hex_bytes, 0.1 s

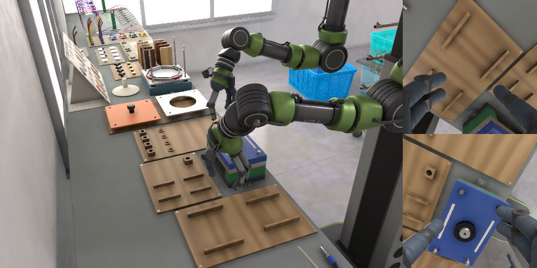R 53 553 1051, 0 100 0, 64 0 77, 68, tips 0 -43 145, 12 42 146, -12 42 147. L 44 570 719, 0 100 0, -82 0 57, 61, tips 0 40 146, 12 -39 147, -12 -39 146. Base. Camera 737, -1 52 85, 100 3 0

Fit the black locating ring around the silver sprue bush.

8007FF7FC80080080074A800800800800800800800800800800800800800800800826800800800800800800800800800800800800
